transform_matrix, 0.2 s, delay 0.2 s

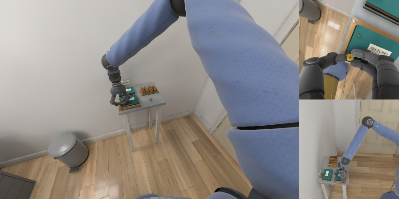R 750 133 45, 0 0 -100, 48 -88 0, 10, tips 0 -17 158, 15 15 160, -15 14 159. Base. Camera 141 -13 588, 75 -10 -65, -13 -99 0
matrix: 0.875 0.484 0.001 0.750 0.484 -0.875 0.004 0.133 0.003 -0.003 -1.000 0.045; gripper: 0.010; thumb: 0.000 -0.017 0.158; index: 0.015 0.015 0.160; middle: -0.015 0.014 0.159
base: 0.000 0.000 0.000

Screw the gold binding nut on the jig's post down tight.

matrix: 0.937 -0.350 0.004 0.751 -0.350 -0.937 0.004 0.133 0.002 -0.005 -1.000 0.045; gripper: 0.000; thumb: 0.000 -0.012 0.155; index: 0.015 0.012 0.158; middle: -0.015 0.011 0.158
